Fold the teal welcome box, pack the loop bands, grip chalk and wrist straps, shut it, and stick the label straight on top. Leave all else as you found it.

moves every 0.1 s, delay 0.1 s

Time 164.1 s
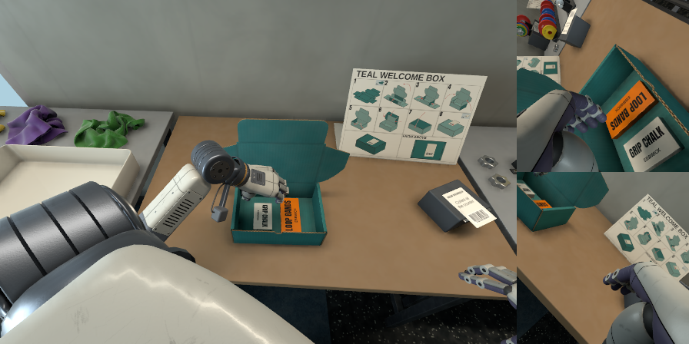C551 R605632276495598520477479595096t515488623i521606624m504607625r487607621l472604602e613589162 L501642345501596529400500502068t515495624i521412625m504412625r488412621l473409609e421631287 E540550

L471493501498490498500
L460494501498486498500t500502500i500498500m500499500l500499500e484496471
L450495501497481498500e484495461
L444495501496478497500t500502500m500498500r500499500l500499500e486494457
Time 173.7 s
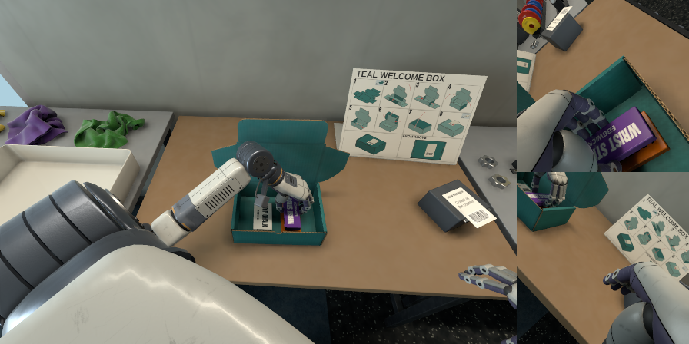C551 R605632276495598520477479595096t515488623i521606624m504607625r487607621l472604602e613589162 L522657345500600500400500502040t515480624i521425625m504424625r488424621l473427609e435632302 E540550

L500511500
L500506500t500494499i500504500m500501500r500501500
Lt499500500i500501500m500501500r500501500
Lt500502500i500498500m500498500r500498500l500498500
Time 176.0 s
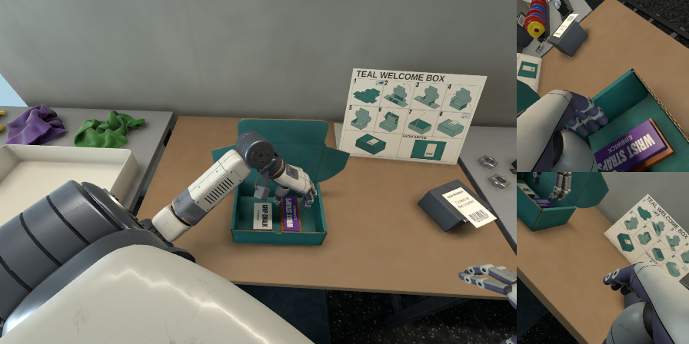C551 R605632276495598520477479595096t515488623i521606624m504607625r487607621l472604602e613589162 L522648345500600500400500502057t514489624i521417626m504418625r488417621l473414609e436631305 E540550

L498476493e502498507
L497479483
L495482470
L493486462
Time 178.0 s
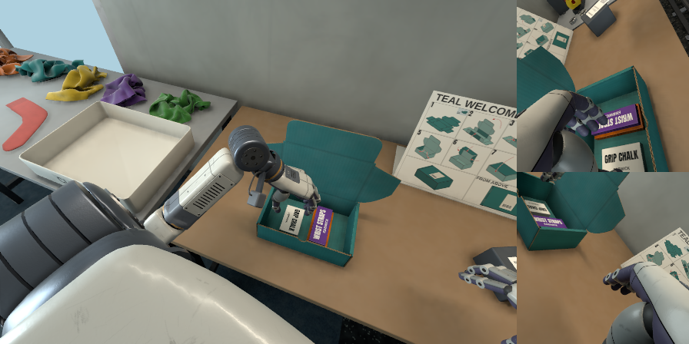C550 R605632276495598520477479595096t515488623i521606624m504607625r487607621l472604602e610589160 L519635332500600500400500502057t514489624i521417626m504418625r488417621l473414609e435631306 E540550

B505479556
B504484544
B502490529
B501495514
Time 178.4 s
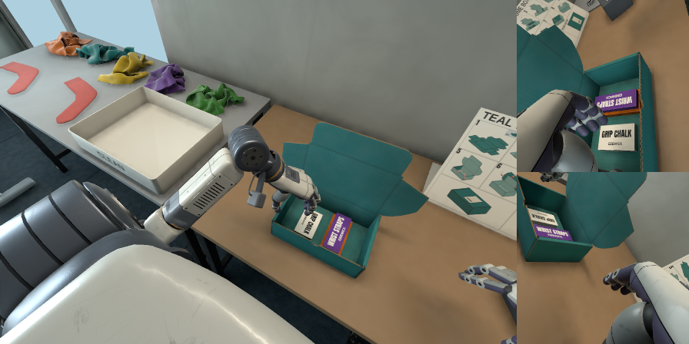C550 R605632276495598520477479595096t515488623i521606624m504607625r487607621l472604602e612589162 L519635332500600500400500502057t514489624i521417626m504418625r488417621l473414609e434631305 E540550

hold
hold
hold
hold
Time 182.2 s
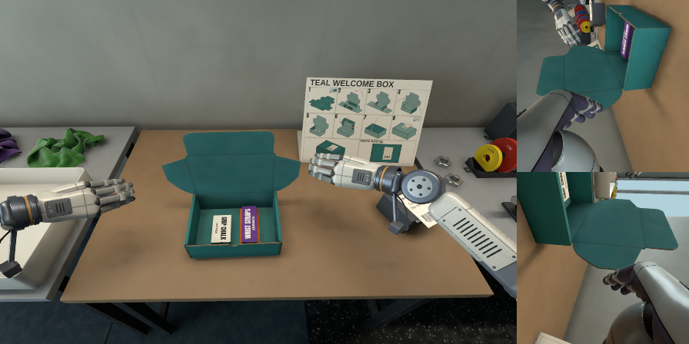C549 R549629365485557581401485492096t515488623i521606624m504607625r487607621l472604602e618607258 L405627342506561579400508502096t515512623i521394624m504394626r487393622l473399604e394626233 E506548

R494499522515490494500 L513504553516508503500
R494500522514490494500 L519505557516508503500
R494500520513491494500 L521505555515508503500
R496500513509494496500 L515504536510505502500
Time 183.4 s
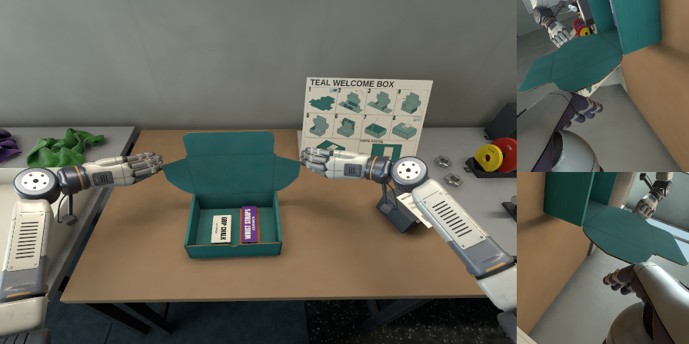C549 R545628376475537589404500473096t515488623i521606624m504607625r487607621l472604602e608613266 L414628370517537591402500518096t515512623i521394624m504394626r487393622l473399604e400628257 E506548

hold
L500500501
hold
hold
R495499499500498500500 L505500501500502500500
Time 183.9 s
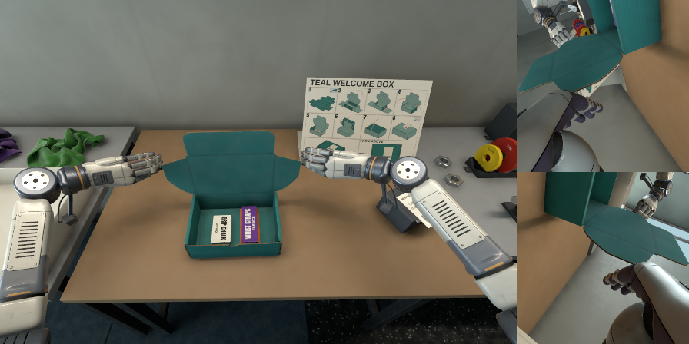C549 R545628377475537589404500473096t515488623i521606624m504607625r487607621l472604602e608613266 L414628371517537591402500518096t515512623i521394624m504394626r487393622l473399604e400628257 E506548

R490499499500497500500 L510500502500504500500
R488499499499496500500 L512500502500504500500
R490500498499496500500 L511501499500504500500
R492499493500496500500 L509500494500504500500
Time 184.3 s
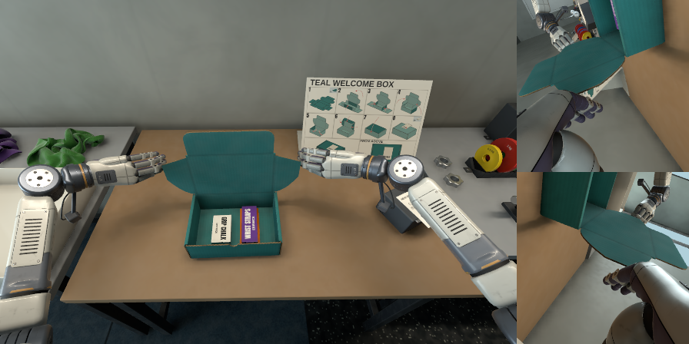C549 R542628377473537589404500471096t515488623i521606624m504607625r487607621l472604602e607613267 L417628371520537591402500521096t515512623i521394624m504394626r487393622l473399604e400628259 E506548

R493500488500496500500 L507500489500504500500
R492500485500496500500 L508500486500503500500m500497499
R491500484500497500500m500505498 L510500486500503500500m500495498
R488500484500497500500m500508498 L512500486500503501500m500492498e505505491
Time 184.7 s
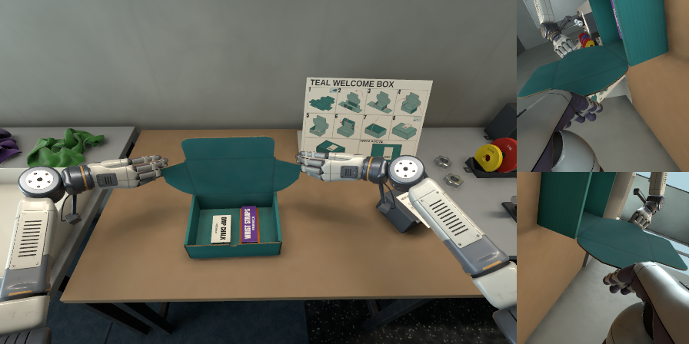C549 R540628374468538587406500465096t515488623i521606624m504601627r487607621l472604602e607613266 L420628369525537590404500526096t515512623i521394624m504399627r487393622l473399604e400628257 E506548

R487501484500498499500m499509497 L514501486499502501500m499490497e506505489
R486501485m499507498 L516501486
R485500486m499505498 L517500488m499495498
R482500497499502499500m500503499e500498505 L518500498499498500500m499497499
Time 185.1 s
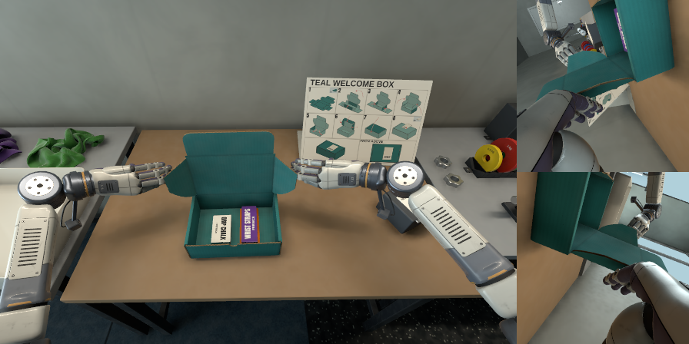C549 R536628367464538585408500461096t515488623i521606624m504608625r487607621l472604602e608614263 L424628362528538588405500531096t515512623i521394624m504392625r487393622l473399604e401630253 E506548

R482500509497503499500 L517500510498497501500m499499500
R485500515497505499500m500500501 L514500515497495501500
R488501512498506499500m500499501 L511500513498494501500m500501500
R491500506499509499500m500498501 L508500507499491500500m500501500
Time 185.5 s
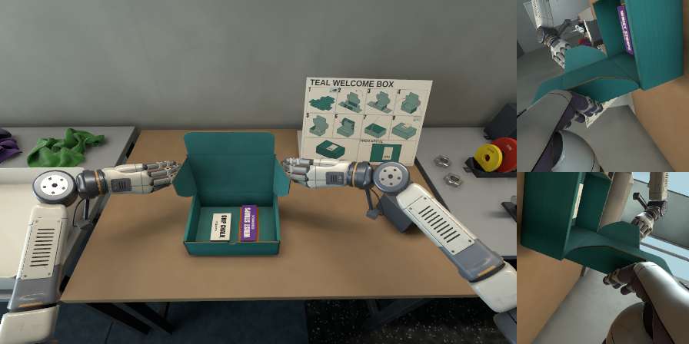C549 R529628368467540585407500464096t515488623i521606624m504610624r487607621l472604602e607613267 L431628364525540588404500527096t515512623i521394624m503390624r487393622l473399604e403631254 E506548

R493499502500511500500 L507499503500489500500m500502501
R496500498500516500500m500499500 L505500499500485500500
R496500495500519500500m500499500e489517486 L504500496500481500500
R497499494501519500500m500499500e478528481 L503499494500480500500m501501500
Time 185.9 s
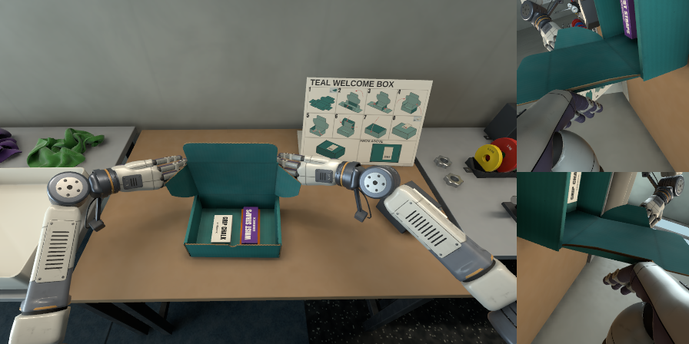C549 R527628370481542589402500479096t515488623i521606624m504608625r487607621l472604602e606613268 L433628366512541590401500513096t515512623i521394624m503393625r487393622l473399604e407633252 E506548

R498499494501517500500m500499500 L502499494501483500500
R498499496500512500500 L503499496501489500500
R496500498 L505500498
R496501500 L506500500
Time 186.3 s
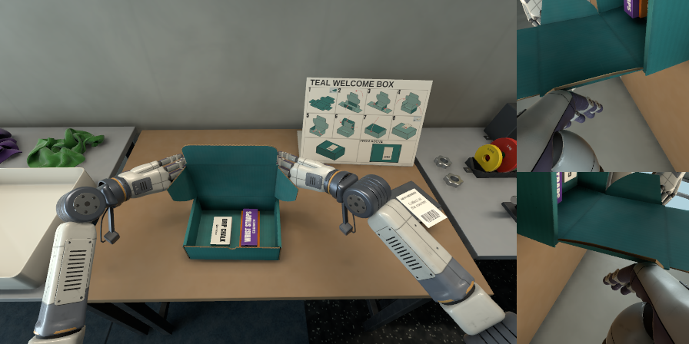C549 R526628368501541591400500501096t515488623i521606624m504607625r487607621l472604602e597623262 L433628365491540591401501490096t515512623i521394624m504393625r487393622l473399604e415637246 E506548

hold
hold
hold
hold
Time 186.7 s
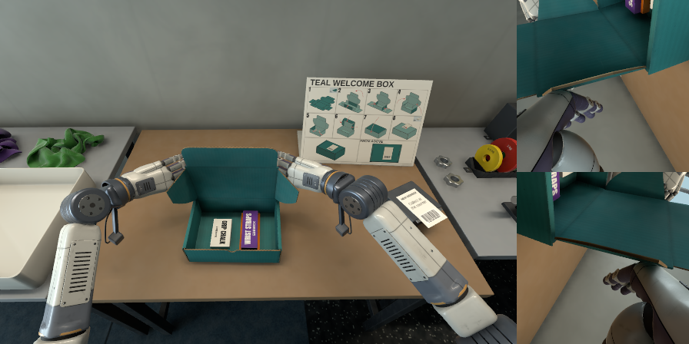C549 R525628368502541591400500502096t515488623i521606624m504607625r487607621l472604602e595624261 L435628364490540591401501489096t515512623i521394624m504393625r487393622l473399604e416637245 E506548

hold
R500500499 L500501499
hold
R500499499
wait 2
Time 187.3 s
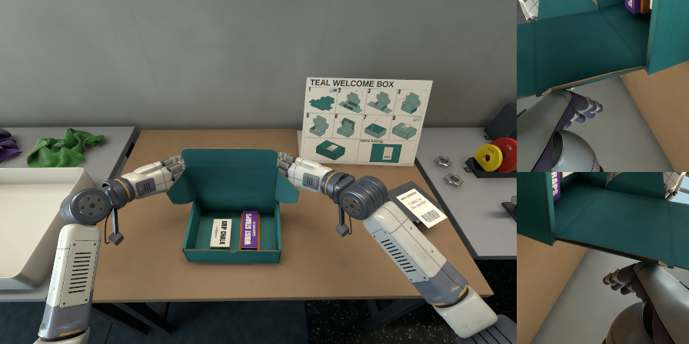C549 R526628368502541591400500502096t515488623i521606624m504607625r487607621l472604602e596624261 L435628364490540591401500489096t515512623i521394624m504393625r487393622l473399604e416637245 E506548

hold
R511500499500502500500 L490500499500498501500
R522500498500504500500 L480500498500497501500
R528500495500507499500 L475500497500496501500e494498495
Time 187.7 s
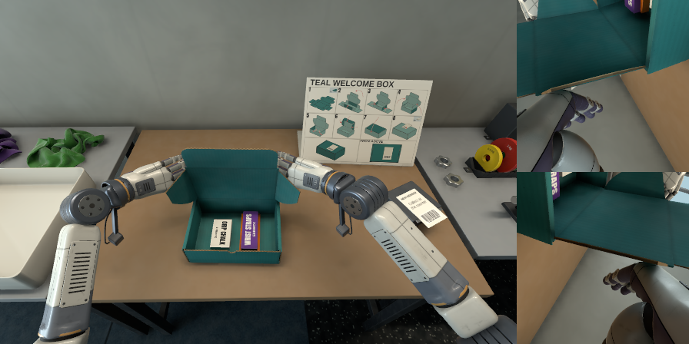C549 R527628367502541591400500503096t515488623i521606624m504607625r487607621l472604602e596624260 L434628364490541591401500489096t515512623i521394624m504393625r487393622l473399604e416637245 E506548

R526500493500509499500 L476500496500494501500e499500494
R526502487500513498500 L476501493500490501500e506502489
R526504482500517498500 L476503488500486502500
R522504478500520498500 L480504485500482502500
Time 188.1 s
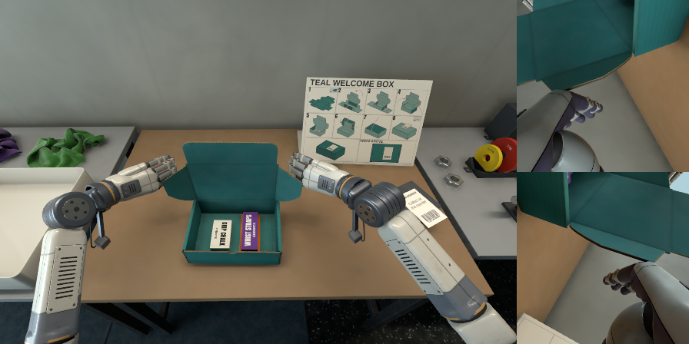C549 R538628365514541590401501515096t515488623i521606624m504607625r487607621l472604602e598626253 L423628362481541589402499480096t515512623i521394624m504393625r487393622l473399604e415637242 E506548

R518504477500521498500 L485505483499481502500e523505479
R511504480500520497500 L492504486500482502500e521504481
R505504484500519497500 L498504488500484502500e519503484
R501503487500517498500 L501503490500485502500e521503488
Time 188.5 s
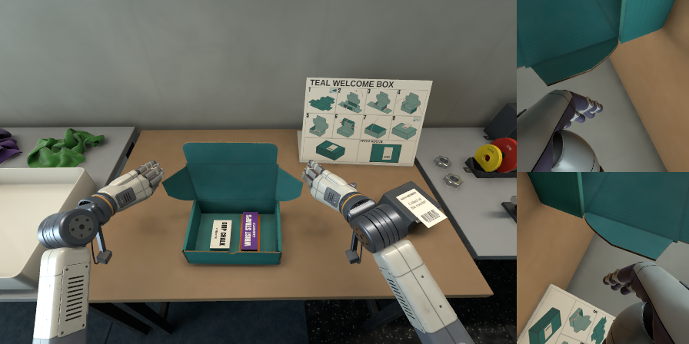C549 R546630356538541583409504540096t515488623i521606624m504607625r487607621l472604602e585635240 L416630356459540582410496457096t515512623i521394624m504394625r487393622l473399604e422639234 E506548

R501503488500516498500e460511486 L502502491500486502500e521503491
R500502489500516498500e469507491 L502502492499487502500e521503494
R499502491500515498500e478504497 L503502493499488502500e520502496
R499501495500509499500
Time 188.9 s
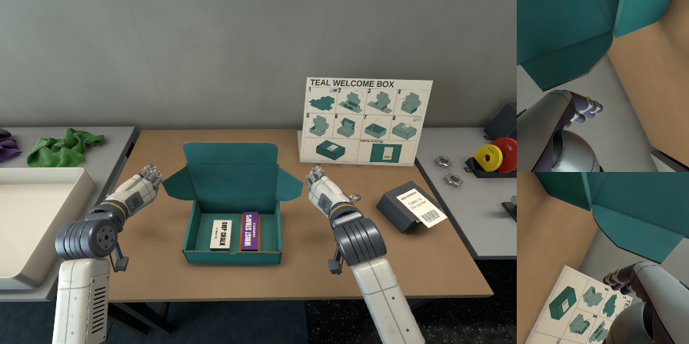C549 R548631350558539572421506560096t515488623i521606624m504607625r487607621l472604602e570640234 L416631352443539572420494440096t515512623i521394624m504394625r487393622l473399604e431640230 E506548

L501501499500497500500
hold
R500499500500500500500
hold
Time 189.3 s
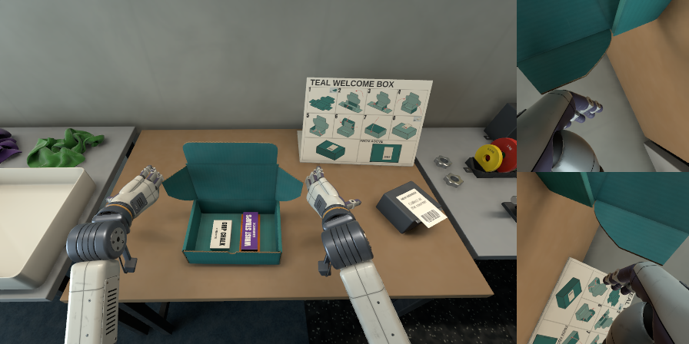C549 R548631349563539567426507567096t515488623i521606624m504607625r487607621l472604602e567640234 L416631351438539568424493435096t515512623i521394624m504393625r487393622l473399604e434640229 E506548

R497500502e502500505 L502499501
R492500506e506499512 L506498503e501501502
R489500507e508498515 L510498503e500500502
R488499505e506498512 L511499502e499499500
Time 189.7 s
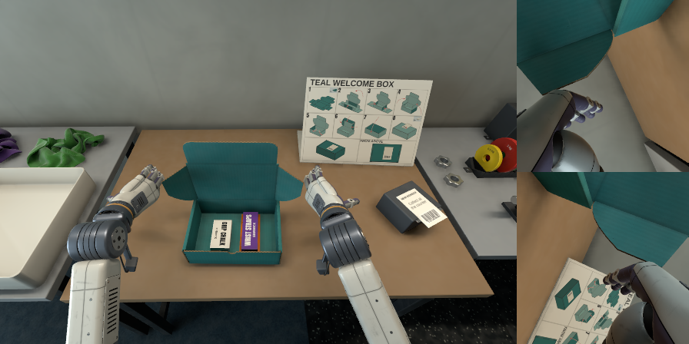C549 R547631350564539567426507567096t515488623i521606624m504607625r487607621l472604602e567640236 L417631351438539568424493435096t515512623i521394624m504393625r487393622l473399604e435640230 E506548

R489500499e504499506 L510500498500499500500e499499496
R490500494e504500501 L510501493e498499492
R490501491e504500498 L509501490e498498488
R490501490e503500497 L510500489m499500500e499498487
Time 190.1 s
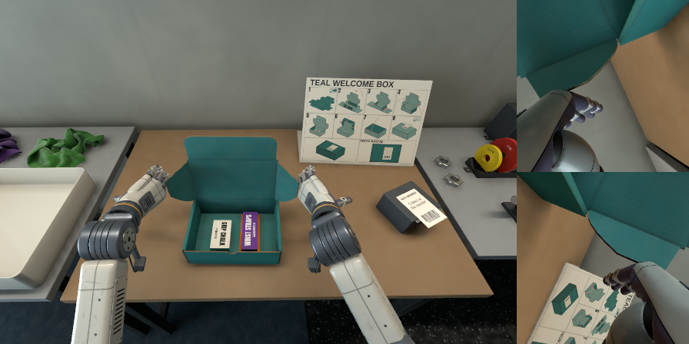C549 R542631350563539567426507566096t515488623i521606624m504606625r487607621l472604602e570640239 L421631350437539567425493434096t515512623i521394624m504394625r487393622l473399604e434640229 E506548

R489501490e504499499 L510500490e498497488
R488501490e503500500 L512501490e495497488
R486500491 L513501491e493497490
R485500491e495501500 L515501492e493497491
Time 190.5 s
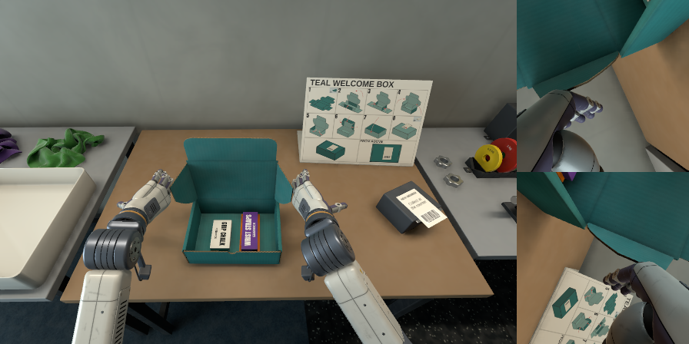C549 R538631346563539567426507566096t515488623i521606624m504606625r487607621l472604602e571639238 L425631346437539567425493434096t515512623i521394624m503394625r487393622l473399604e433639224 E506548

R485500493e499500503 L514500494e494498494
R487500497500499500500m501500500e503499507 L512500496500501500500m501500500e495499497
R490501499500498500500e503499506 L510500498501502500500e493499499
R492501500501497501500e503500503 L509501500501503500500e489498499
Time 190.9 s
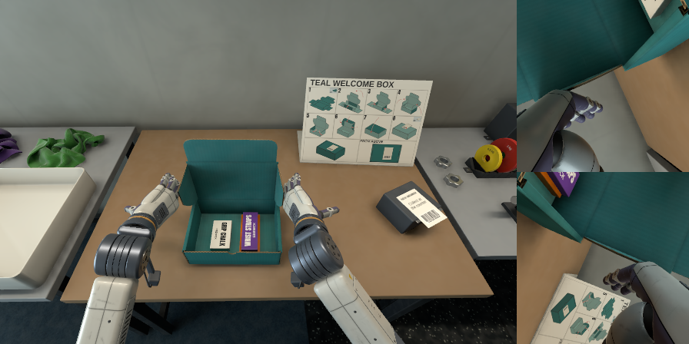C549 R533631343563539567425507566096t515488623i521606624m504606625r487607621l472604602e571639239 L431631344438539568425493435096t515512623i521394624m504394625r487393622l473399604e430638222 E506548

R495500500 L506501500e488498500
R497500500 L503501500500501499500e493499500
R499500500 Le498500500
Rm499500500 L500500500m500499500
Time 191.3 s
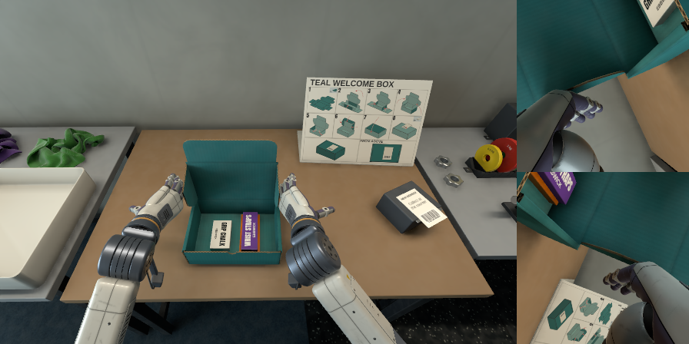C549 R530631343561539569424506564096t515488623i521606624m505606625r487607621l472604602e571639240 L433631344440539570423494437096t515512623i521394624m504394625r487393622l473399604e426637221 E506548

hold
R500500501500498500500 L500500501500502500500
R501500505501492501500m500501500 L500500505502508500500
R501501511503485501500 L499501510503515499500
R501502514504481502500 L499502514503520498500
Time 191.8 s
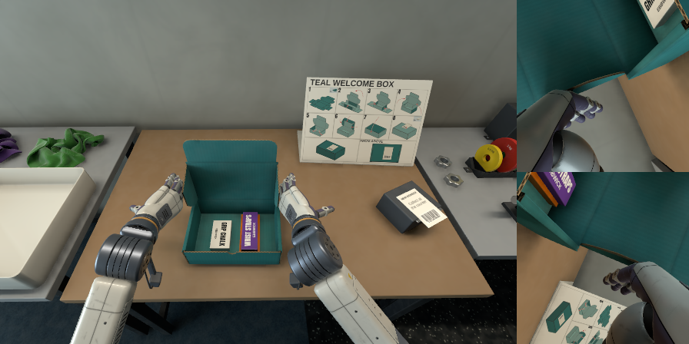C549 R530631344558539572421505561096t515488623i521606624m504605626r487607621l472604602e574639240 L433631344443539572420495440096t515512623i521394624m504395626r487393622l473399604e422636222 E506548

R500502514503479502500 L500502514503521498500m500498499
R499502514502479502500m500502499 L500502514503521498500
R499502514502479502500 L502502514503521498500m500497499
R499502515502478502500 L503502515502522498500
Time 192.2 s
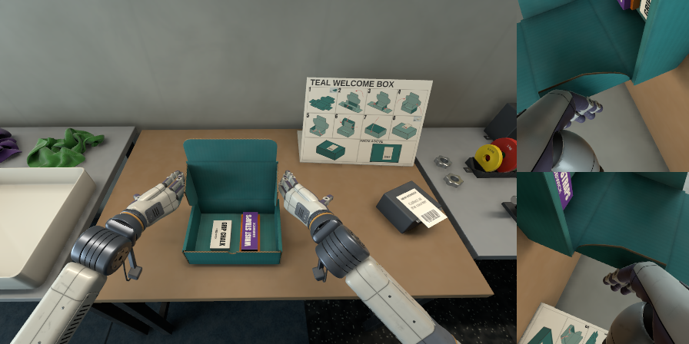C549 R530632350535537586407501537096t515488623i521606624m504605626r487607621l472604602e592632245 L434632351466536587407500464096t515512623i521394624m504395626r487393622l473399604e395625228 E506548

R498501515502478502500 L503501515502521498500
R498501512501484502500m501503499 L501501511501516499500m501497499
R498501507501491501500 L501500507500509499500
R496500502m501505499 L503500502500504500500m501495498
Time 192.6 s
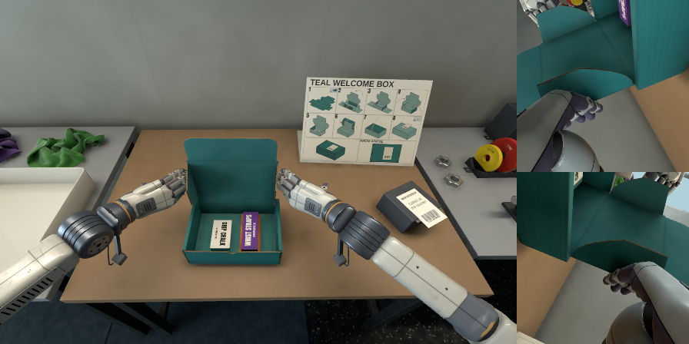C549 R528632355511535593401498513096t515488623i521606624m504604626r487607621l472604602e607619253 L436632356490534593401503488096t515512623i521394624m504396626r487393622l473399604e371602242 E506548

R495500500500499500500 L504500500m501494498
R495500499m501506498 Lm501493498
Rm501508498 Lm501492498
Rm501510498 Lm501491498
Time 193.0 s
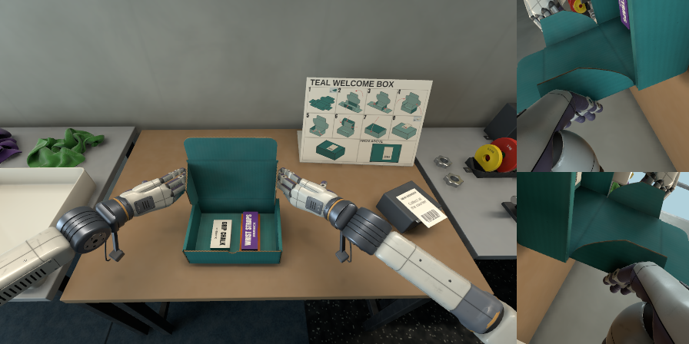C549 R528632357506534594400496507096t515488623i521606624m504602626r487607621l472604602e609617255 L436632357495534594400504494096t515512623i521394624m504397626r487393622l473399604e368597246 E506548

Rm501511497 Lm501490498
Rm501511497
Rm501512497 Lm501489497
L504500499m501489497
R496501499m501513496 L504501498500500500500m501488497
R495503499500500501500m501513496 L504502497500499499500
R495504498502500502500m501514496 L505503494502498499500m502487497
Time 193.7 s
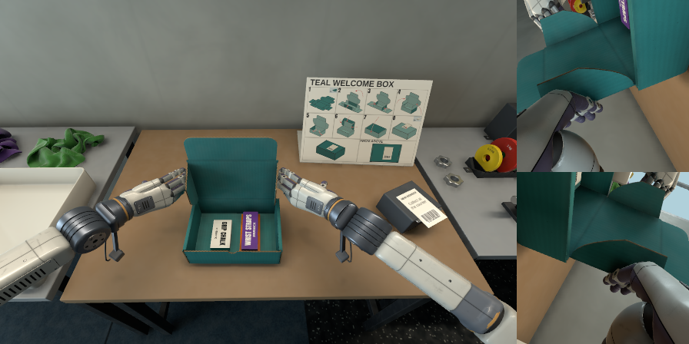C549 R528632357506534594400496507096t515488623i521606624m504603626r487607621l472604602e609617255 L436632357495534594400504494096t515512623i521394624m504397626r487393622l473398604e368597246 E506548

R495504494505500502500m501514496 L505504491505498499500m502487496
R495504490506500501500m501515496 L505504489506499499500
R495504487505500500500 L504505487505500499500m503486496
R495505485502500500500m502515495 L504505485502501500500m504485496
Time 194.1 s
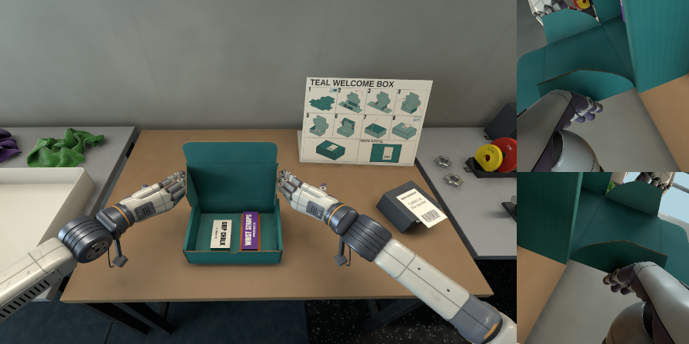C549 R528633355504529595400493507096t515488623i521606624m503604626r487607621l472604602e607620250 L436633355494530595401507492096t515512623i521394624m503397626r487393622l473398604e371602241 E506548

R495506483497500501500m503515495 L504506483498501499500m504484495
R495506486495500501500m504516495 L504505486496501500500
R495504491 L504504492m504484495
Rm504516495 Lm504483495
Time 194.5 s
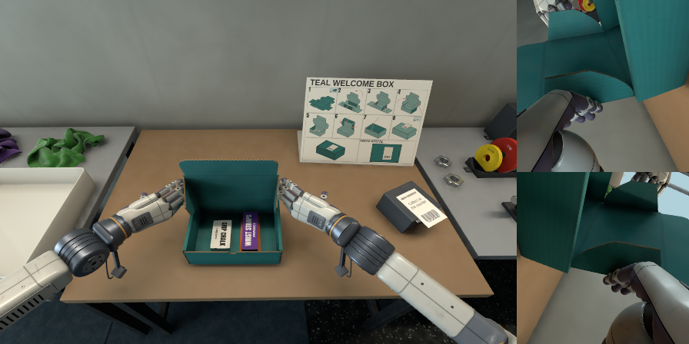C549 R528635350503531595401491507096t515488623i521606624m502604626r487607621l472604602e608621245 L436635349496530595401510492096t515512623i521394624m503396626r487393622l473398604e370601236 E506548

Rm505517495
Lm505482494
R495502498499499499500m506517495 L504502498499500501500
R495504493495499499500 L504503493495501501500
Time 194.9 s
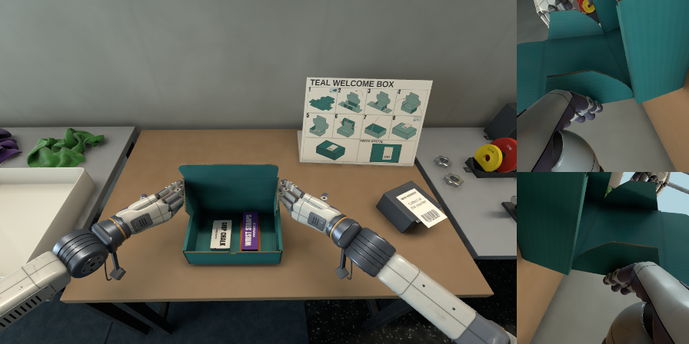C549 R528635349503531595401490507096t515488623i521606624m503605626r487607621l472604602e608621245 L436635349496531595401510493096t515512623i521394624m503396626r487393622l473398603e370600236 E506548

R495506488491499499500m506517494 L504505488491501501500m505482494
R495507486489498499500 L505507486489502501500
R495508486489498499500 L505508486489502501500m505482493
R495510487489498499500 L504509488489503501500m505481493
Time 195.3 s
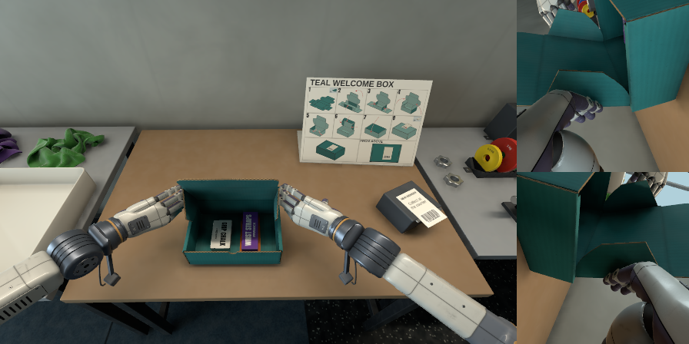C549 R528637346501541591401490506096t515488623i521606624m504606626r487607621l472604602e611618246 L436638345498541591401510493096t515512623i521394624m504395626r487393622l473398603e368596237 E506548

R494511488489497500500m505517494 L504510489489503500500
R495510490490498499500 L504509490491502501500
R496508490492499498500 L504507490492501503500m504481494
R498506490494501494500 L502506490494499506500
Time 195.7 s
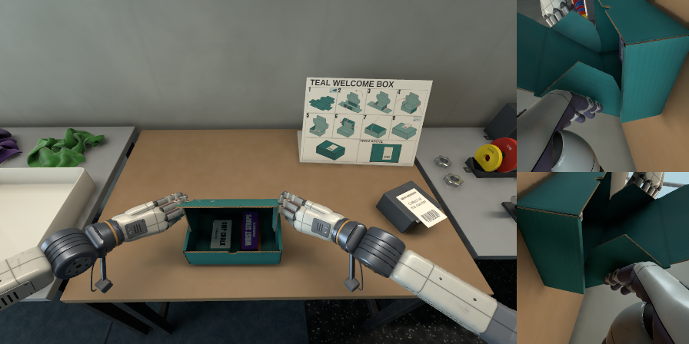C549 R528641341499553585401490505096t515488623i521606624m505606625r487607621l472604602e615613248 L436641341501553585401510495096t515512623i521394624m505394625r487393622l473398603e363587241 E506548

R499505489495503491500 L500505489496496509500e513526477
R499505486497507488500m503515495 L500504487498493511500e526546461
R498506484499511488500m502513496 L500505484500489512500m502486495e538557452
R498507482502514489500m501510496 L501506483502486512500e549559450
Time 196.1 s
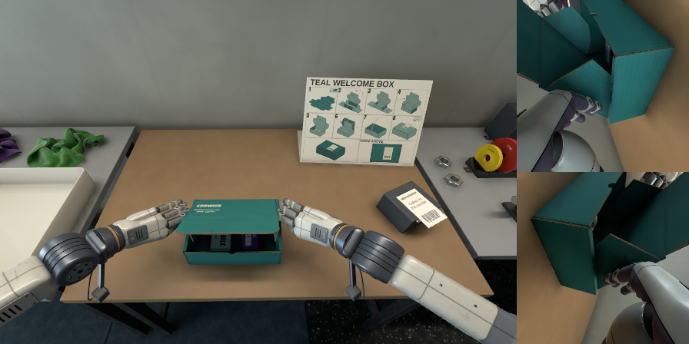C549 R530643337510557581401501511096t515488623i521606624m507612624r487607621l472604602e615614248 L435644336490557582401499488096t515512623i521394624m506389624r487393622l472398603e367594233 E506548

R497508482503515490500m500507497 L501507482503484511500m500491496e557555451
R497509484504515491500m500504498 L502508484504485509500m500495497e559546456
R496511486505513492500m500503498 L502510486504488508500m500497498e556535462
R496512490504509494500m500501499 L503511490504492506500m500498498e543523472
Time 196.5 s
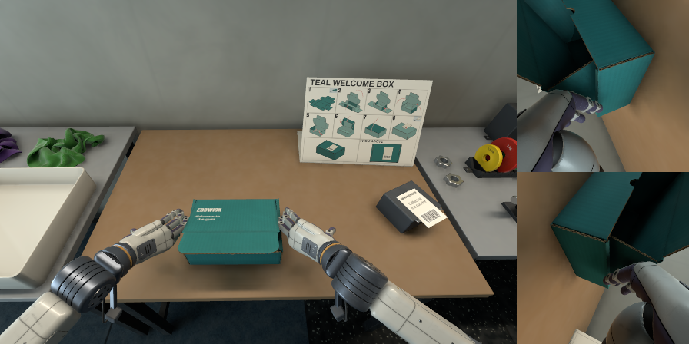C549 R531646331532551580405512530096t515488623i521606624m506614624r487607621l472604602e605624239 L433647330468551580406489469096t515512623i521394624m505386624r487393622l472398603e386613215 E506548

R496512493503505496500m499501499 L503512493503495504500m500499498
R497509496m500501499 L502509496m499499499
Rm500501499 L502504498m500498499
Rm500501499 Lm500498499
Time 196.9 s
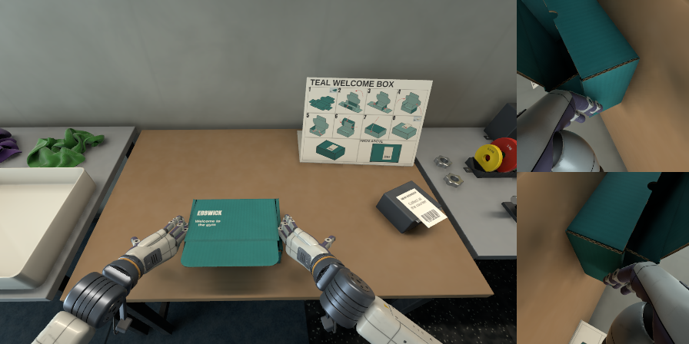C549 R531650328538547580408514536096t515488623i521606624m504609625r487607621l472604602e599629233 L433650328462547580408486464096t515512623i521394624m504390624r487393622l472397603e397619208 E506548

Lm500498499
Rm501502499 Lm500498499
Lm500498499
hold
